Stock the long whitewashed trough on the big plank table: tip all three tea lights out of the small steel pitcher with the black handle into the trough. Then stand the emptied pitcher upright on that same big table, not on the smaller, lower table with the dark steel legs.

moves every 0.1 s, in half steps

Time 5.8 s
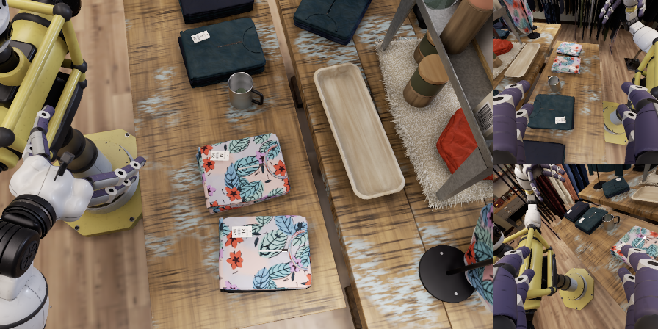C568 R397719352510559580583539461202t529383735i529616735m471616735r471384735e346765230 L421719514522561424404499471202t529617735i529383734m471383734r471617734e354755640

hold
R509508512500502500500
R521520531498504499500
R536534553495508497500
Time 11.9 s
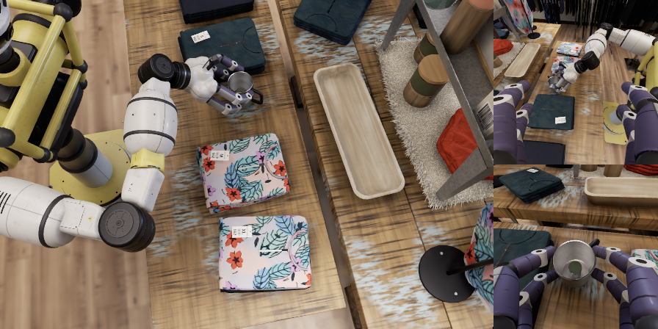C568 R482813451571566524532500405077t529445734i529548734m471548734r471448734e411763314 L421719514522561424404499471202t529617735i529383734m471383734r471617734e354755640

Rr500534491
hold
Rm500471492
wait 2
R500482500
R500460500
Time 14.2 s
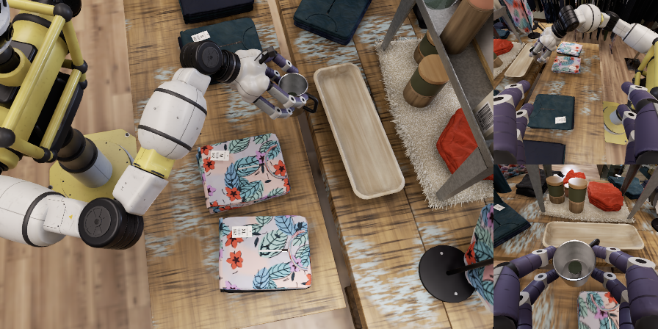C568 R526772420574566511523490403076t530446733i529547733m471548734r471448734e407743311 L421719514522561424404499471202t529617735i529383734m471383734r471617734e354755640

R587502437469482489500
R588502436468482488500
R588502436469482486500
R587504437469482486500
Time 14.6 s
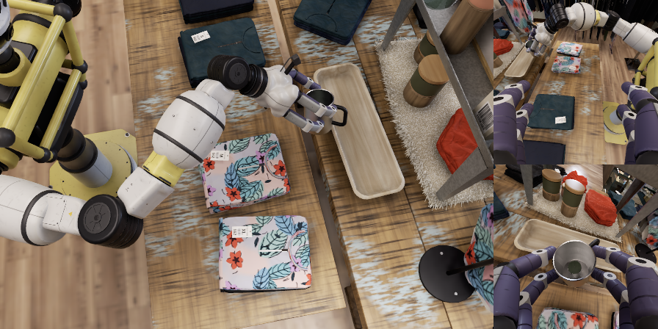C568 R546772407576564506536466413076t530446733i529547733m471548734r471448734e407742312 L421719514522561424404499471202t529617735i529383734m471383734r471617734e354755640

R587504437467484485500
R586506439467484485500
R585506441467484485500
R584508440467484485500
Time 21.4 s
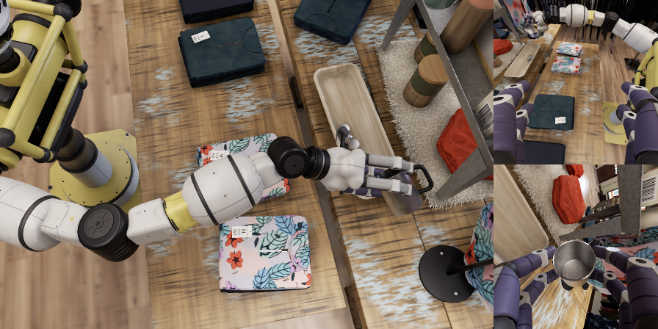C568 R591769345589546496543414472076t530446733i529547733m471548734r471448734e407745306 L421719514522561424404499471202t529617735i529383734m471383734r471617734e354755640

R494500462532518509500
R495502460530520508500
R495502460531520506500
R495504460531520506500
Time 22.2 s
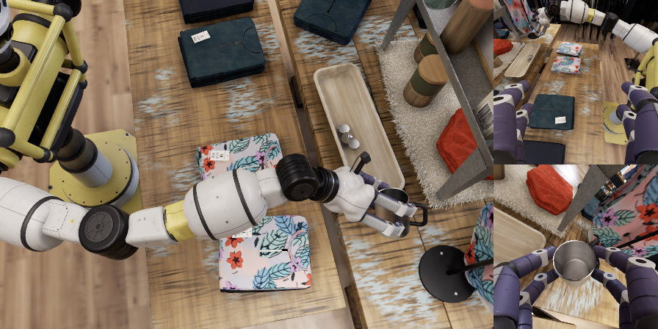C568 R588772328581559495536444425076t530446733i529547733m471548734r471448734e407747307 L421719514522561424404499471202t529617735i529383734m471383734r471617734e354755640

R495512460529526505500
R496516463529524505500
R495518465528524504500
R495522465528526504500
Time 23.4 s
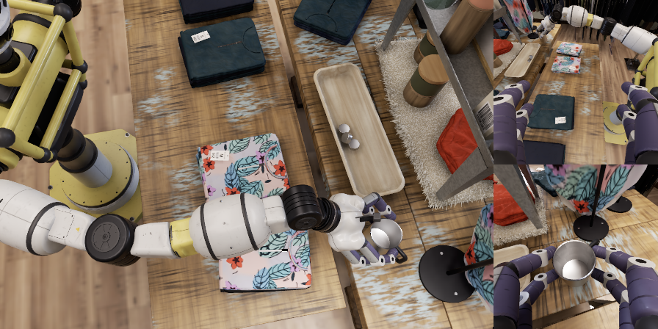C568 R586793312574566493491500400076t530446733i529547733m471548734r471448734e407755303 L422719514522561424404499471202t529617735i529383734m471383734r471617734e354755640

R499530497502500501500
R498524499
R500518500500500500500
R499512502
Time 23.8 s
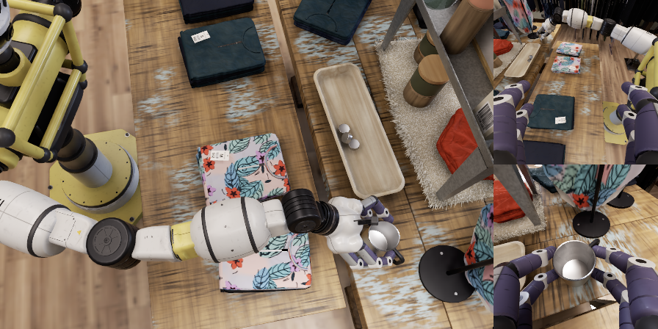C568 R586798312574567493491500400076t530446733i529547733m471548734r471448734e407758302 L421719514522561424404499471202t529617735i529383734m471383734r471617734e354755640

hold
hold
R500504500
hold
R500500500
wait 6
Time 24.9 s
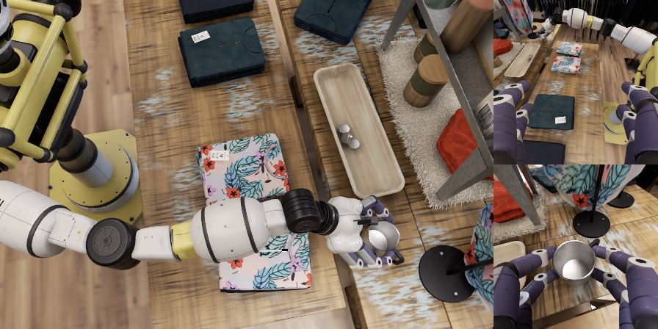C568 R585798312574567493491500400076t530446734i529548733m471548734r471448734e407758301 L421719514522561424404499471202t529617735i529383734m471383734r471617734e354755640

hold
R500500500500500500500t500510499i500480496m500479495r500524495
Rt500503500i500494499m500494499r500507499
Rt500499500i500501500m500501500r500499500
Rt500497500i500503500m500503500r500497500
Rt500495500i500506500m500506500r500495500
Rt500493500i500511500m500511500r500493500
Rt500496501i500511501m500511501
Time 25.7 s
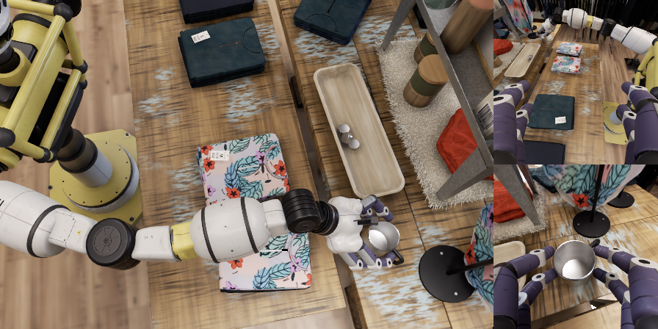C568 R585798312574567493491500400092t530439734i529556734m471556734r471442734e407758301 L421719514522561424404499471202t529617735i529383734m471383734r471617734e354755640

Rt500500501i500506501m500506501
R498496499t500495501i500508501m500508501r500493501
R490484501t500489500i500512500m500512500r500487500
R480468502m500512500r500488500
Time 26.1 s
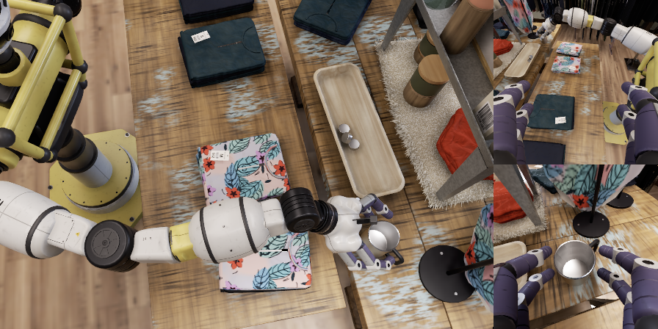C568 R585797312574566493490500400105t530434735i529565735m471565735r471435735e407757300 L422719514522561424404499471202t529617735i529383734m471383734r471617734e354755640

R468446502
R460432502502500501500i500503500r500497500
R451420504t500499500
R449416505
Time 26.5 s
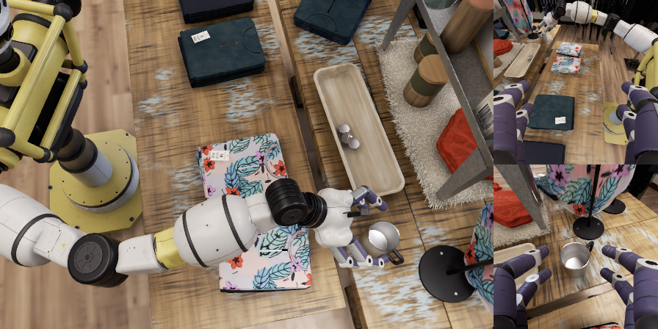C568 R575781313575566492490500401119t530428734i529572735m471573735r471427734e401750290 L421719514522561424404499472202t529617735i529383734m471383734r471617734e354756640

R451422504
R459436504
R466448503
R474462501
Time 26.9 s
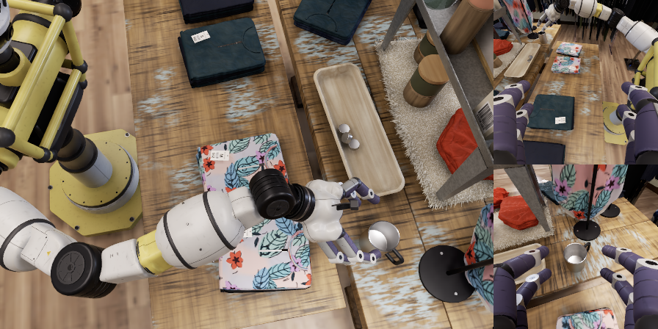C568 R567768314575566493490500401119t530427734i529572735m471573735r471427734e396743283 L421719514522561424404499472202t529617735i529383734m471383734r471617734e354756640

R486478501
hold
hold
hold
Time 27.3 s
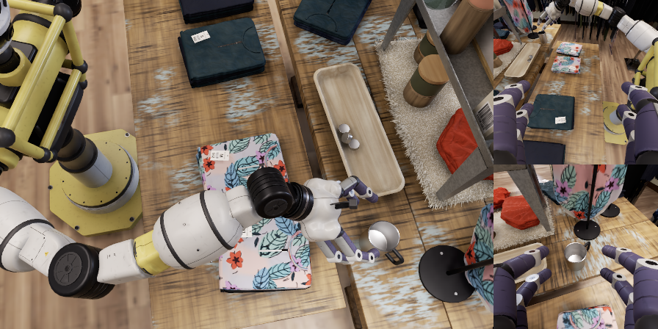C568 R566766314574567493490501400119t530427734i529572735m471573735r471427734e395741283 L422719514522561424404499471202t529617735i529383734m471383734r471617734e354755640

hold
hold
hold
hold
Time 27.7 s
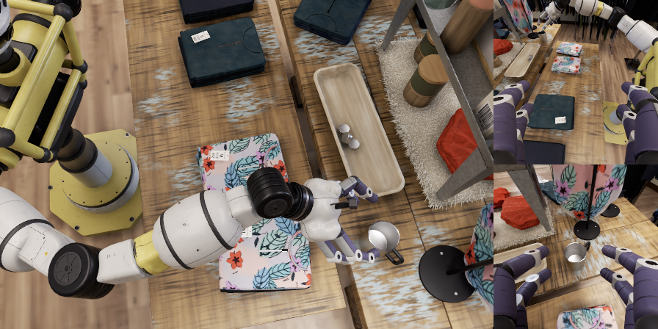C568 R565766314574567493490501400119t530427734i529572735m471573735r471427734e395741283 L421719514522561424404499471202t529617735i529383734m471383734r471617734e354755640

hold
hold
hold
hold
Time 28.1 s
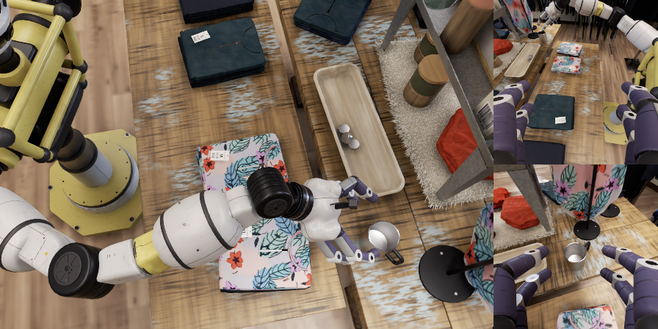C568 R565766314574567493490501400119t530427734i529572735m471573735r471427734e395741283 L421719514522561424404499471202t529617735i529383734m471383734r471617734e354755640

done
